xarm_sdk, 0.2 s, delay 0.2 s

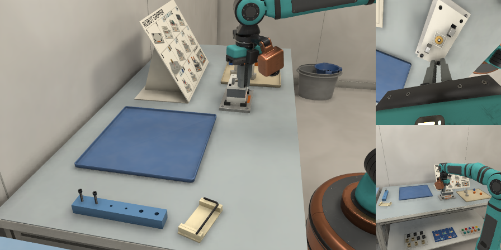R 548 215 86, 0 0 -100, -61 -79 0, 12. Camera 254 1189 495, 39 -78 -48, -90 -44 -2
arm.set_servo_cartesian([548.3, 215.0, 86.2, -179.9, -0.2, -37.4])
arm.set_gripper_position(91)

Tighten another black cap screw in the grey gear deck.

arm.set_servo_cartesian([548.5, 215.2, 86.6, -179.9, -0.1, 1.4])
